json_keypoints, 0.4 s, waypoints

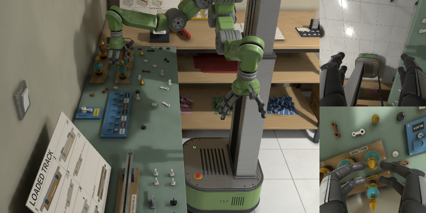R 566 -46 99, 0 0 -100, 31 95 0, 29, tips 18 -22 130, 18 23 131, -18 22 131, -18 -22 131. L 54 566 209, 0 0 -100, 100 7 0, 126, tips 18 74 147, 18 -74 147, -18 -74 147, -18 74 147. Base. Camera 348 1728 1016, 0 -83 -56, -100 0 -1
{"right": {"points": [565.8, -46.9, 219.0, 558.2, -69.9, 98.9, 573.5, -23.0, 99.0], "thumb": [18.4, -22.3, 130.3], "index": [18.4, 23.1, 130.7], "middle": [-18.4, 22.0, 130.5], "ring": [-18.4, -22.3, 130.6]}, "left": {"points": [53.9, 565.6, 329.4, 127.1, 570.4, 209.6, -18.7, 560.7, 209.3], "thumb": [18.4, 74.0, 146.6], "index": [18.4, -74.1, 146.5], "middle": [-18.4, -74.1, 146.5], "ring": [-18.4, 74.1, 146.5]}, "base": [0.0, 0.0, 0.000]}

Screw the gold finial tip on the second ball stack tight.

{"right": {"points": [563.4, -31.0, 219.4, 578.3, -49.4, 99.1, 546.8, -10.6, 99.6], "thumb": [18.4, -23.2, 130.3], "index": [18.4, 22.9, 130.7], "ring": [-18.4, -22.0, 130.4]}, "left": {"points": [53.1, 565.0, 329.9, 126.7, 568.5, 210.3, -19.2, 560.8, 209.5]}, "base": [0.3, 0.6, 0.000]}
